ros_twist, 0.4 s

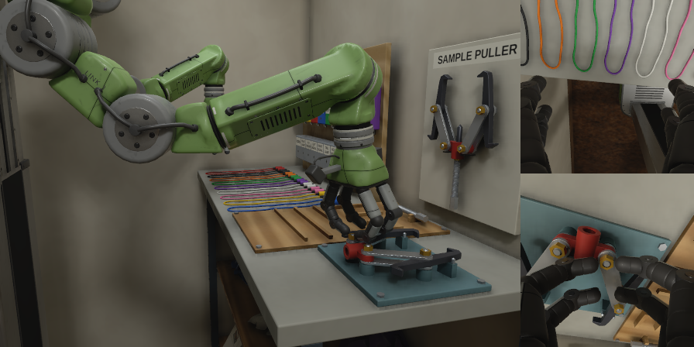R 496 -294 42, 14 3 -99, -23 97 0, 15, tips 18 -16 131, 18 16 131, -18 15 131, -18 -15 130. L 393 355 119, 0 0 -100, 0 -100 0, 126, tips 18 74 147, 18 -74 147, -18 -74 147, -18 74 147. Base. Camera 153 -828 259, 30 94 -18, 95 -31 -1

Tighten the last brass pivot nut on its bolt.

right_twist: {linear: {x: -0.027, y: 0.027, z: 0.001}, angular: {x: 0.01, y: 0.01, z: 2.23}}
right_gripper: {position: 0.015}
right_thumb: {thumb_x: 0.000, thumb_y: 0.000, thumb_z: 0.000}
right_index: {index_x: 0.000, index_y: 0.000, index_z: 0.000}
right_middle: {middle_x: 0.000, middle_y: 0.000, middle_z: 0.000}
right_ring: {ring_x: 0.000, ring_y: 0.000, ring_z: 0.000}
left_twist: {linear: {x: 0.000, y: 0.000, z: 0.000}, angular: {x: 0.00, y: 0.00, z: 0.00}}
left_gripper: {position: 0.126}
left_thumb: {thumb_x: 0.000, thumb_y: 0.000, thumb_z: 0.000}
left_index: {index_x: 0.000, index_y: 0.000, index_z: 0.000}
left_middle: {middle_x: 0.000, middle_y: 0.000, middle_z: 0.000}
left_ring: {ring_x: 0.000, ring_y: 0.000, ring_z: 0.000}
cmd_vel: {linear: {x: 0.000, y: 0.000}, angular: {z: 0.000}}
